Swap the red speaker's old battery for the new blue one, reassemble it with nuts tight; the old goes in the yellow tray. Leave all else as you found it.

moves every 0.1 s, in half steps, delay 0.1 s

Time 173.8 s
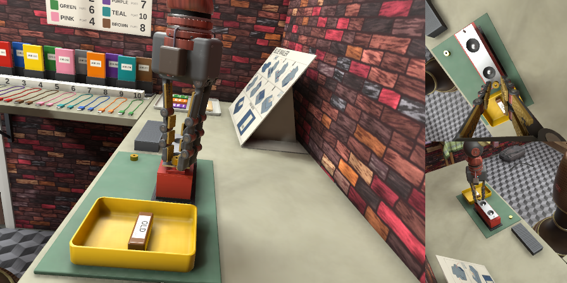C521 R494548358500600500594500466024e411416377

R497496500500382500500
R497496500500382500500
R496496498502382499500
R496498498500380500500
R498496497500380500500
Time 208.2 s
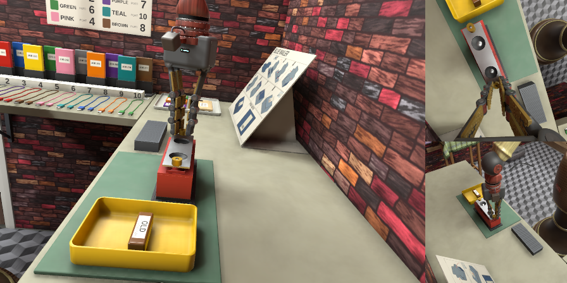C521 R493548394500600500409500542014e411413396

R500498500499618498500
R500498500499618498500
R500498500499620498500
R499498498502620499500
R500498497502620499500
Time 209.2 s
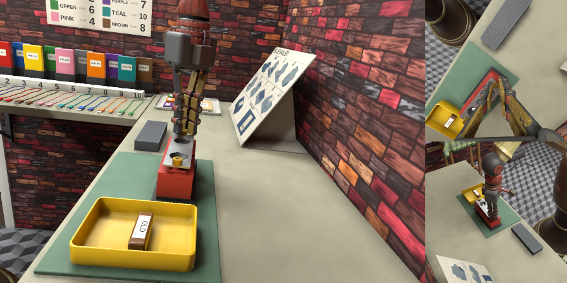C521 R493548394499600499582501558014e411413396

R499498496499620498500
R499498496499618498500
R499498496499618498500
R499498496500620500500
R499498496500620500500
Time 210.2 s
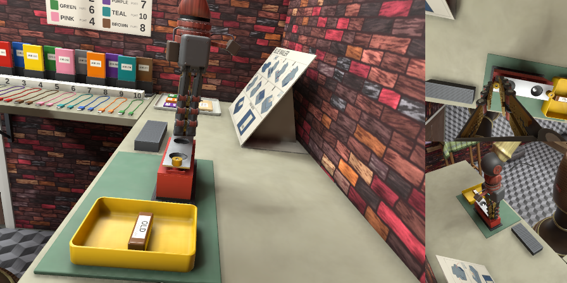C521 R493548394499600500521500402016e411413396

R498496497500492500500
R497496500499452498500
R497496500500410500500
R497496500500386500500
R497496500502382499500
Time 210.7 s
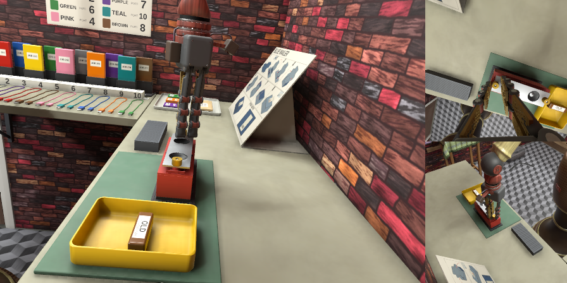C521 R493548394499600500548500412024e411413396

R497496500502382499500
R496496498500382500500
R496498498500382500500
R497498500500382500500
R497496500500382500500
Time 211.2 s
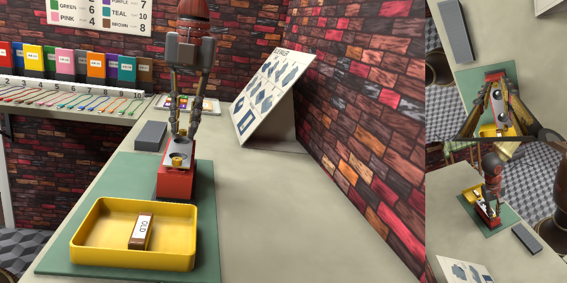C521 R493548394500600499600500497024e411413396

R497496500500380500500
R496496498501380502500
R498496497501382502500
R499496498502382499500
R497496500502382499500
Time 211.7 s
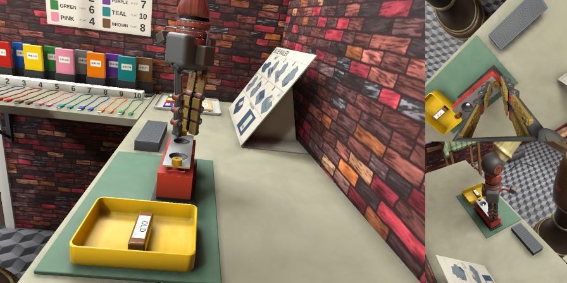C521 R493548394500600499553501585024e411413396

R497496500500382500500
R497496500500382500500
R497498500500380500500
R496498498502380499500
R498496497502382499500
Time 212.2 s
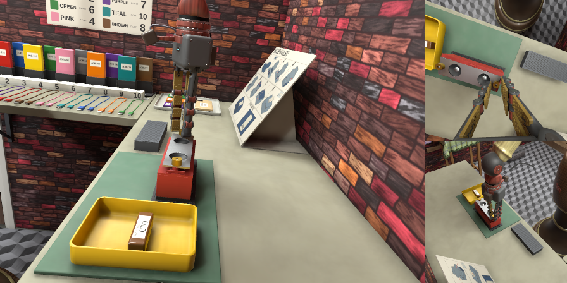C521 R493548394500600500453500588024e411413396

R499496498500382500500
R497496500500382500500
R497496500500380500500
R497496500502380499500
R497496500502382499500
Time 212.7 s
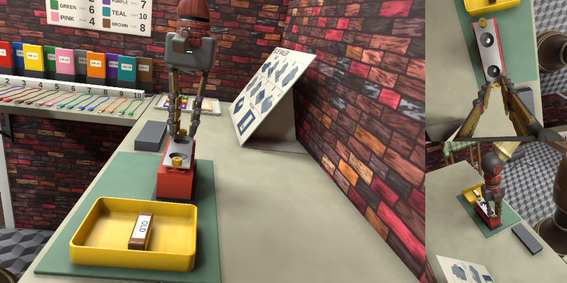C521 R493548394500600500400500503024e411413396

R497496500502382499500
R496496498500382500482
R497496500500382500500
R497496500502388499500
R499496498502428499500
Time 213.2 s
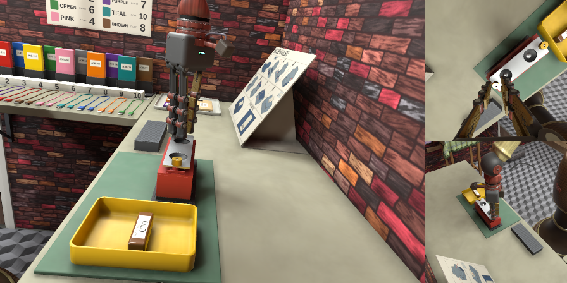C521 R493548394499600500447500415024e411413396

R498496497500470500500
hold
hold
Re512500499
hold
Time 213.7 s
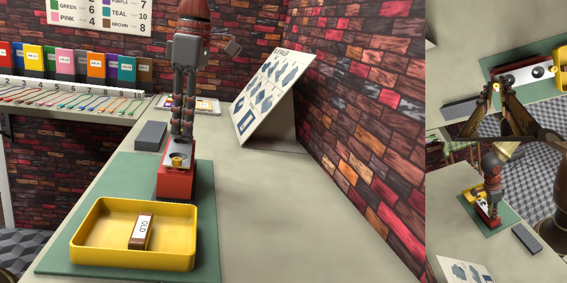C521 R493548394499600500477500403014e411413396

hold
hold
R498496497499548498500
R498496497499594498500
R498496497499618498500
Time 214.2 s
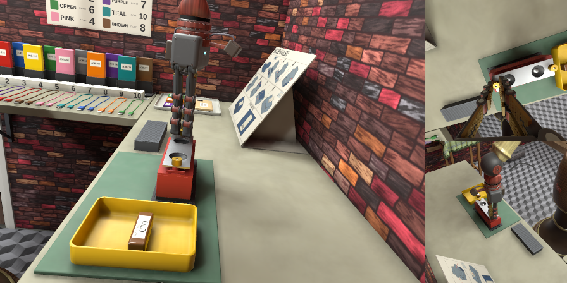C521 R493548394499600500467500405014e411412396

R499496498500620500500
R499496498500622500500
R499496498500620500500
R499496498498620501500
R499496498498620501500
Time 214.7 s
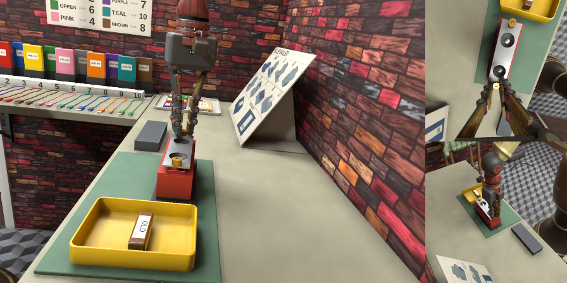C521 R493548394500600501402500481014e411412395

R499496498500618500500
R499496498499618498500
R499496498499618498500
R499496498500620500500
R499496498500620500500
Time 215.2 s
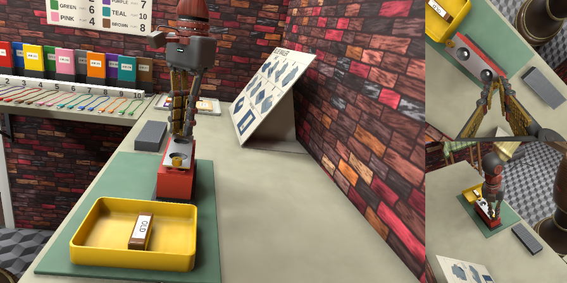C521 R493548394500600500434500575014e411412396

R499496498500618500500
R499496498499618498500
R499496498499620498500
R499496498499620498500
R499496498500618500500
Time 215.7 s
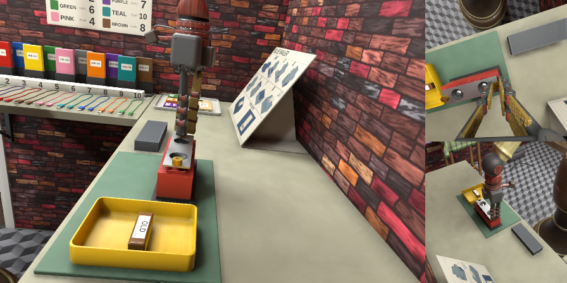C521 R493548394500600499532501595014e411412396

R499496498499618498500
R499496498499620498500
R499496498499620498500
R500496497500618500500
R500496497500618500500
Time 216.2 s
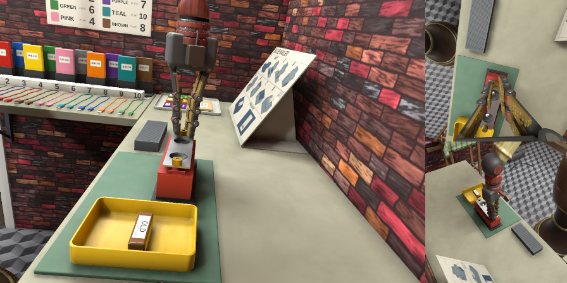C521 R493548394499600499598501519013e411413396

R499496496499620498500
R498496497499620498500
R498496497499618498500
R498496497499618498500
R498496497500612500511
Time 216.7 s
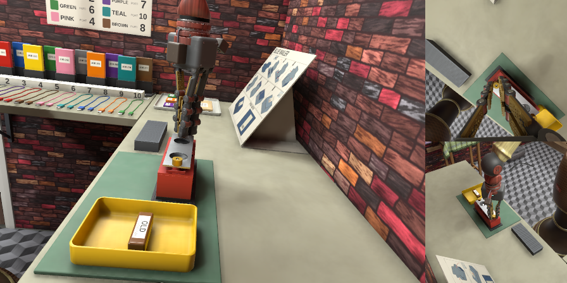C521 R493548394499600500566501425013e411413396

R498496497500574500500
hold
hold
R499496496498492501500
R499496498500452500500
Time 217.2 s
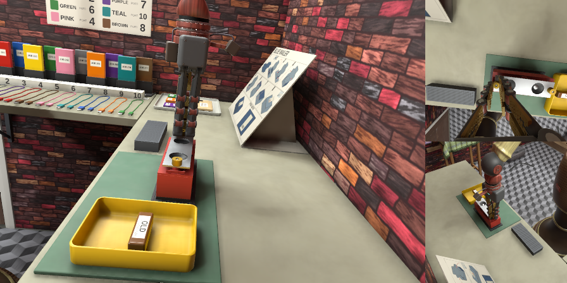C521 R493548394500600501518501402016e411413395

R498496501500410500500
R496496501500386500500
R497496500500382500500
R496496498502382499500
R496496498502382499500
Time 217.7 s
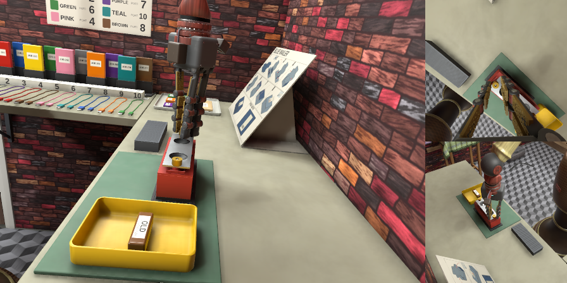C521 R493548394499600500579500439025e411413396

R496496498500380500500
R499496498500380500500
R500496500500382500500
R499496498502382499500
R497496500502382499500
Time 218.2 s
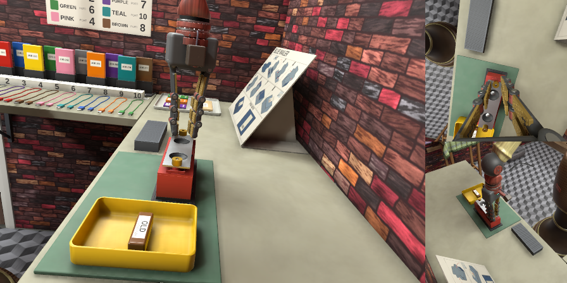C521 R493548394500600499593500538025e411413396

R496496498500382500500
R497496500500382500500
R497496500500380500500
R499496498500380500500
R498496497500382500500
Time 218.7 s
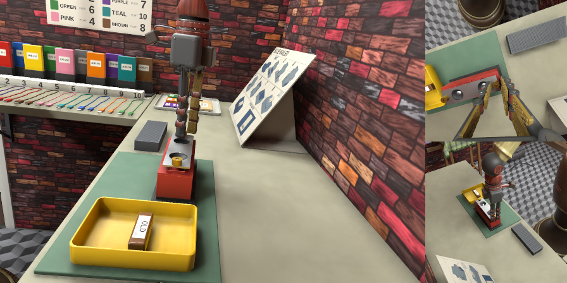C521 R493548394500600500514500599025e411412396

R497496500500382500500
R497498500500382500500
R497496500502382499500
R497496500502382499500
R497496500500380500500
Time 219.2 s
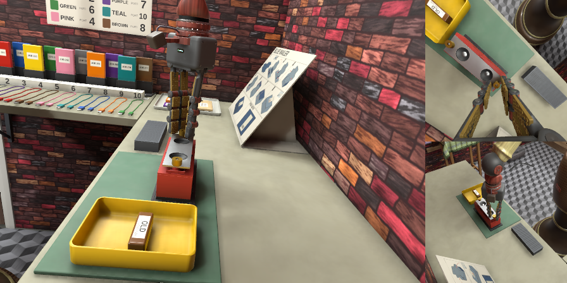C521 R493548394500600500421500562025e411412396

R497496500500380500500
R499496498500382500500
R498496497500382500500
R496496498500382500500
R497496500502382499482
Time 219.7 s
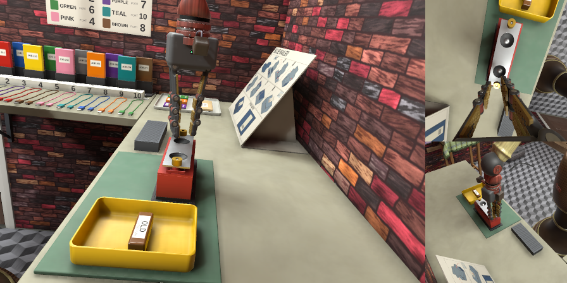C521 R493548394500600500407500462025e411413396

R497496500502382499500
R497496500500388500500
R497496500500426500500
hold
hold
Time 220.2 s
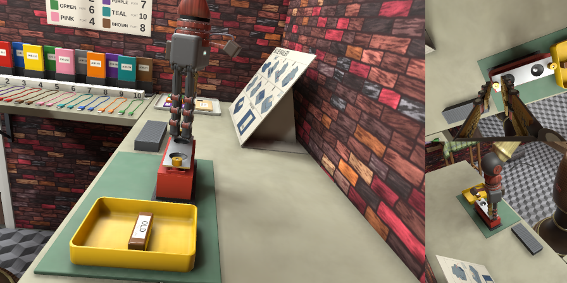C521 R493548394500600500475500403021e411413396

hold
hold
hold
R496496498500546500500
R496496498500592500500
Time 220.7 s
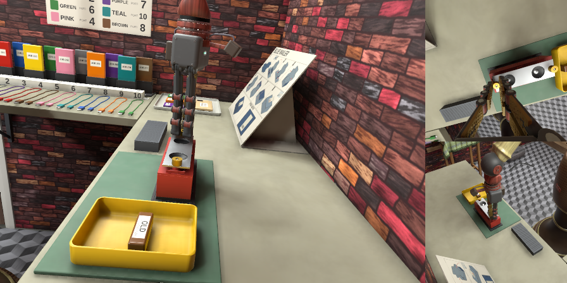C521 R493548394500600500477500403015e411413396

R496496498500616500500
R496496498500618500500
R497496500500620500500
R497496500500620500500
R497496500500618500500
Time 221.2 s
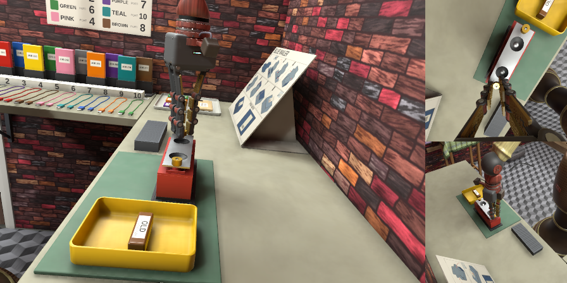C521 R493548394500600501408500461014e411412395

R497496500500618500500
R498496501498618501500
R500496500500618500500
R500496500500620500500
R500496500502620499500
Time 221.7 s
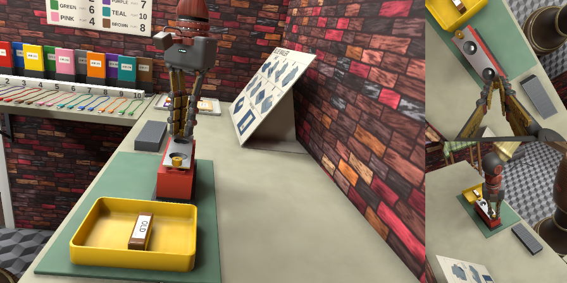C521 R493548394500600500420500560014e411413396

R500496500500620500500
R500496500499618498500
R500496500499618498500
R499498498500618497500
R500498497502620499500
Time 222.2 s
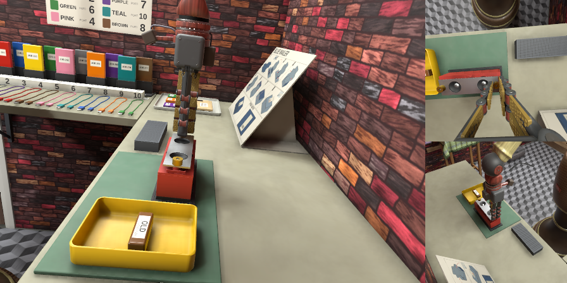C521 R493548394500600499512501599014e411413396

R500498497502620499500
R500496497500620500500
R500498497499618498500
R499498496499618498500
R499498496499620498500
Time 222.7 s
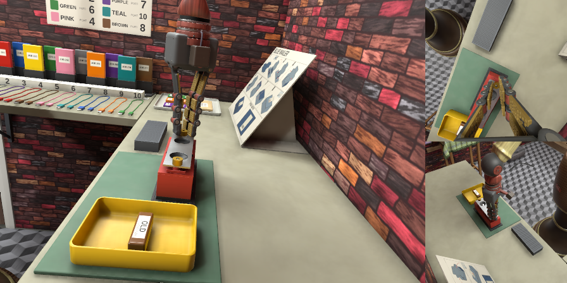C521 R493548394499600500592501539014e411413396

R499498496499620498500
R499496496499618498500
R499496496499618498500
R498496494500620500500
R498496494500620500500
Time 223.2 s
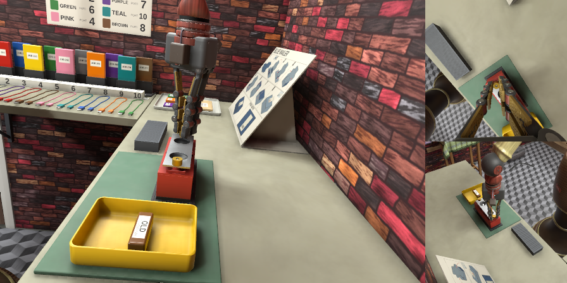C521 R493548394500600500580500440014e411413396

R496496495498612501510
R496496495498572501500
R498496497
R498496497499504498500
R499496498499492498500
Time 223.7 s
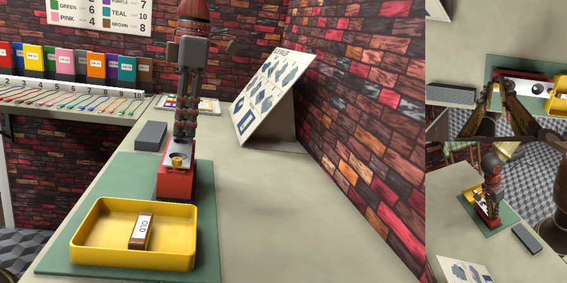C521 R493548394499600501518501402018e411413395

R497496500500454500500
R497496500500410500500
R496498498500386500500
R496496498500382500500
R496496498500382500500
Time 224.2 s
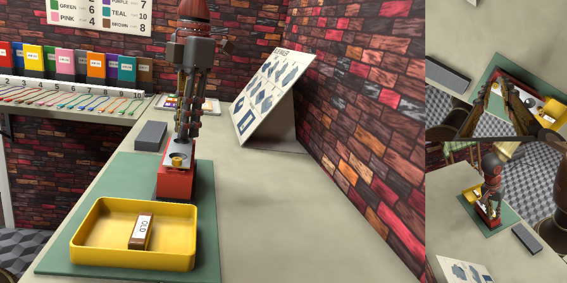C521 R493549394500600500565500424024e411413396

R497496500500382500500
R497496500501382502500
R497496500501380502500
R499496498502380499500
R498496497502382499500
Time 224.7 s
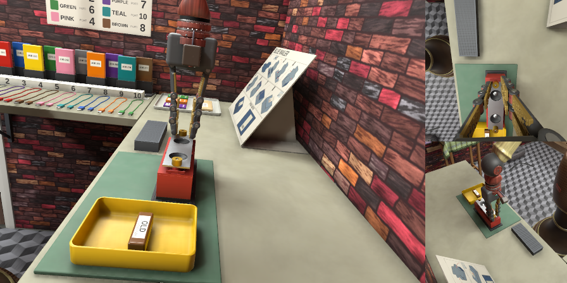C521 R493548394499600499598501518024e411413396

R496496498500382500500
R497496500500382500500
R497498500500382500500
R499496498500382500500
R497496500500380500500
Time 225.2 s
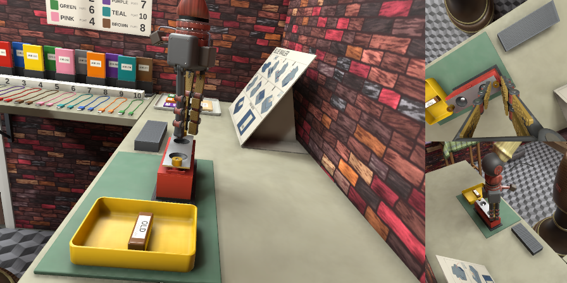C521 R493548394500600499534501594024e411413396

R497496500502380499500
R497496500502382499500
R498496497500382500500
R499496498500382500500
R497498500500382500500
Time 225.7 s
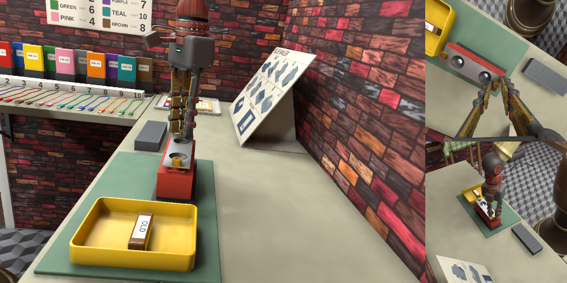C521 R493548394501600500436500576024e411412396

R497498500500382500500
R497496500500380500500
R497496500500380500500
R497496500502382499500
R496496498502382499500
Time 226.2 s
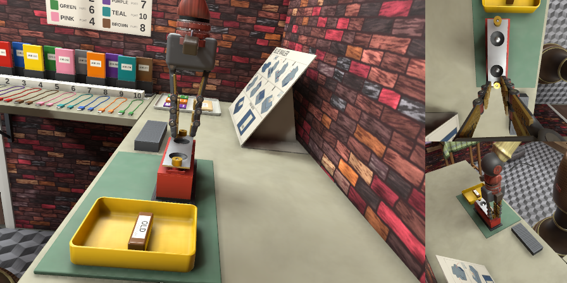C521 R493549394500600500402500482024e411413396

R496496498500382500482
R497496500500380500500
R497496500500388500500
R499496498502428499500
hold
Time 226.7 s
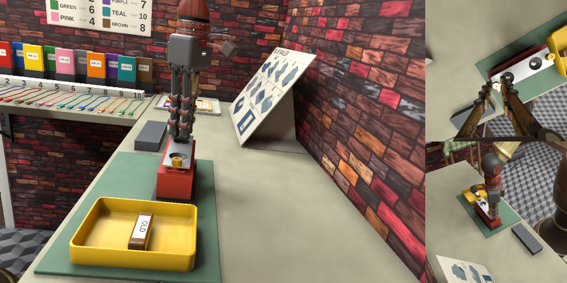C521 R493549394500600500465500406019e411413396

R498496497500496500500
hold
hold
hold
R498496497500544500500
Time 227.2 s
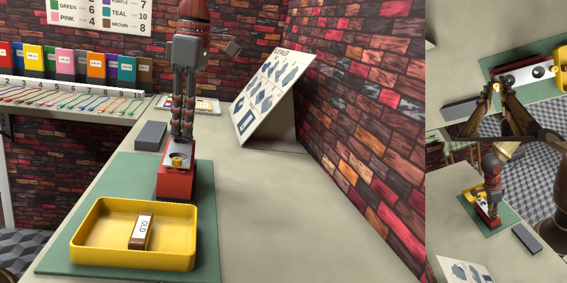C521 R493549394499600500477500403014e411413396

R498496497500588500500
R498496497499612498500
R499496498497614500500
R499496498498614501500
R499496498500612500500
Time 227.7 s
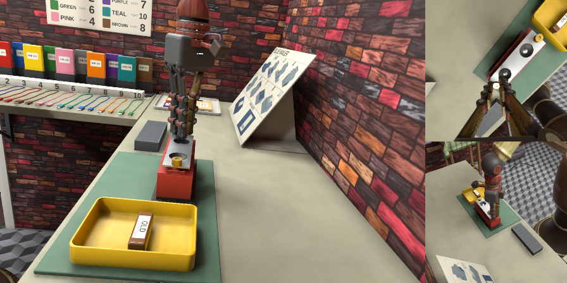C521 R493549394500600500421500439014e411413396

R499496498499612498500
R497496500499612498500
R499496498500612500500
R499496498500612500500
R499496498500612500500
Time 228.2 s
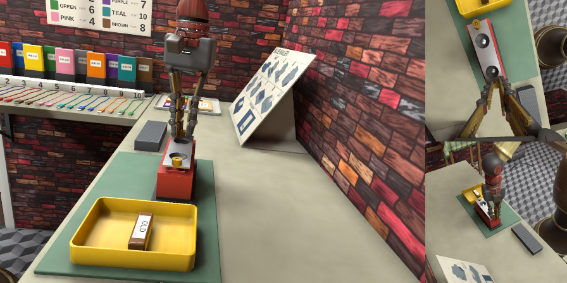C521 R493549394500600500405500532014e411413396

R499496498500614500500
R499496498500614500500
R499496498499614498500
R499496498499614498500
R499496498499612498500
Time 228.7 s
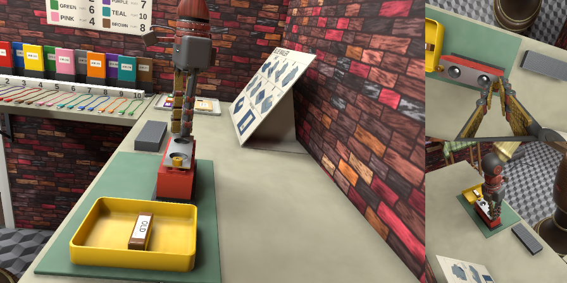C521 R493549394500600500474500597014e411413396

R499496498500598500500
R499496498500580500500
R499496498502550499500
hold
hold
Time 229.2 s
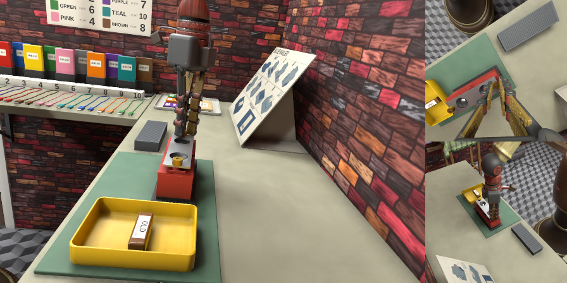C521 R493549394499600500547500588014e411413396

R499496498499502498500
hold
hold
R499496498499528498500
R499496498499552498500
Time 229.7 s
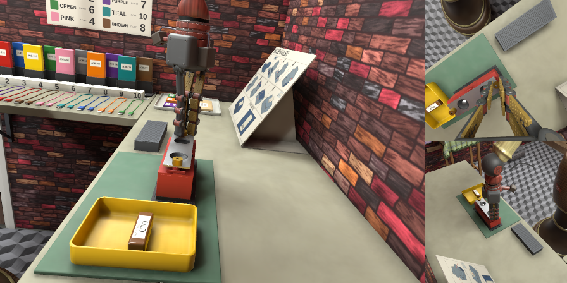C521 R493549394500600500549500587014e411413396

R499496498500544500500
R499496498500520500500
hold
hold
R499496498502500499518
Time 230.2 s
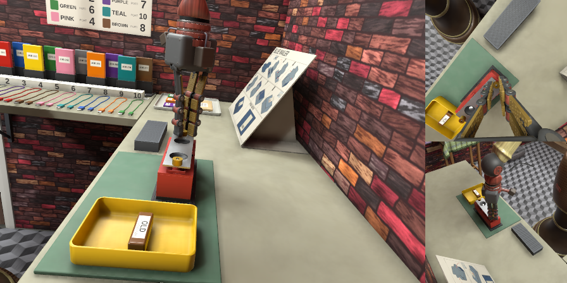C521 R493549394499600499570501572014e411413396

hold
hold
hold
hold
hold
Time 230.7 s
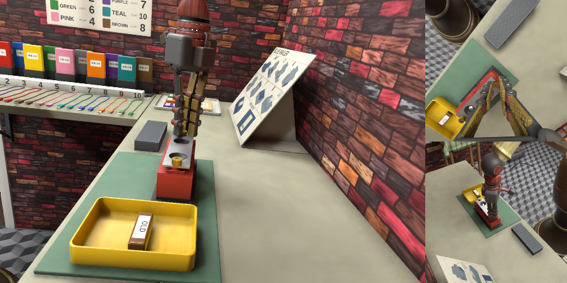C521 R493549394500600500570500572019e411413396

hold
hold
R496494498
R497482500
R496470501500498500540
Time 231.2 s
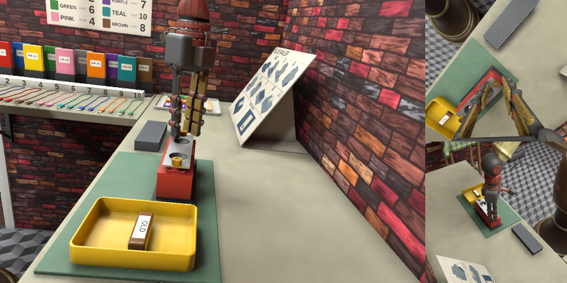C521 R493548394500600500570500572032e411413396

R490460510499482498540
R484462522500460500540
R478472537500434500540
R469490548500414500540
R465502554500402500540
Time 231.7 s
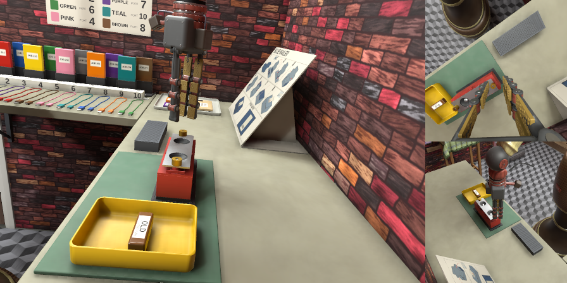C521 R490541399500600500542500591038e407408398

R464506555500398500534
R464510555501396502500
R464512555501396502500
R464516555501398502500
R464518555502398499500
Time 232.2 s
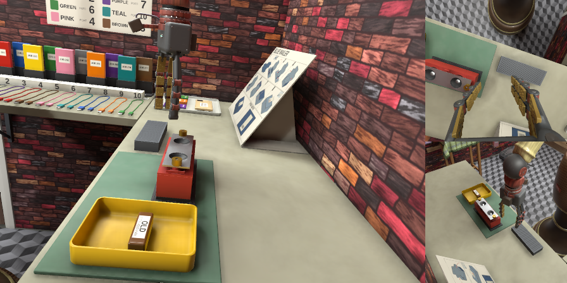C521 R481544414500600499454501589076e403405405

R464520555502400499500
R464518555502400499500
R464522552501406502500
R469526546501414502500
R477530532501438502500
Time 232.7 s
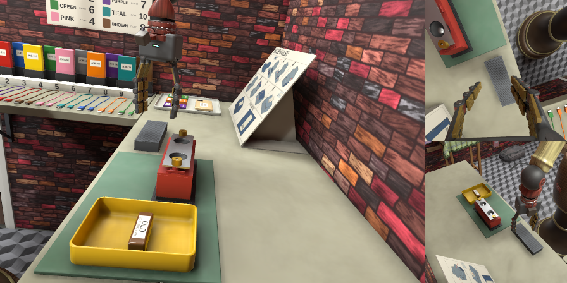C521 R473550428500600500403500523076e401405412

R484532519502462499500
R492524509502484499500
R496516501
R499504498
R498502497
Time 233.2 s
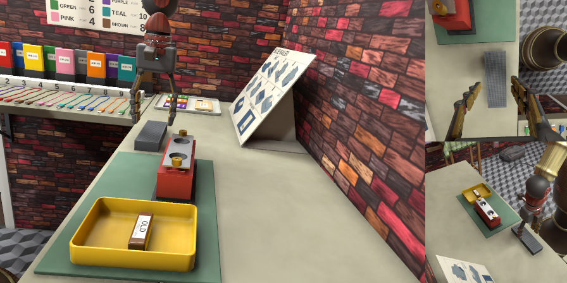C521 R470557432500600500400500498076e403409416

hold
hold
hold
R498510501
R497524502
R496538501
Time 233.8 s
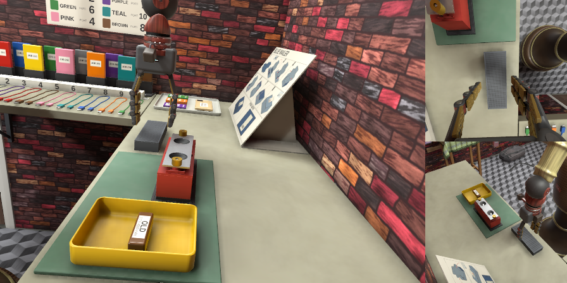C521 R471558432500600500400500498076e403410416

R497540500500498500469
R499528498
R497510500
R496498498
hold
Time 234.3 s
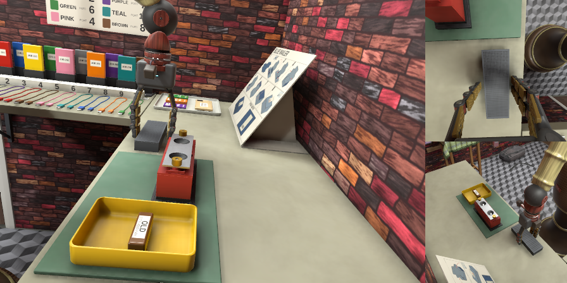C521 R471567432500600500400500498074e407415417

hold
hold
hold
hold
R497492500
